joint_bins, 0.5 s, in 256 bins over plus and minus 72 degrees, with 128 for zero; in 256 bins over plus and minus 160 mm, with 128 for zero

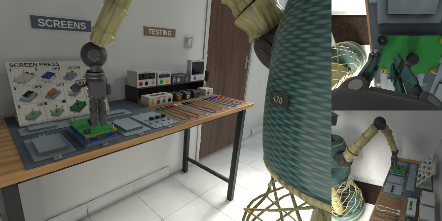R joints 142 18 -3 115 -28 -27 -7, 654 -352 84, 0 1 -100, 32 -95 0, 30. Torso joints 621. Base. Camera 487 412 349, -10 -95 -29, -99 10 3

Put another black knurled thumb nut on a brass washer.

140 143 107 140 112 134 107 68 128 128 128 128
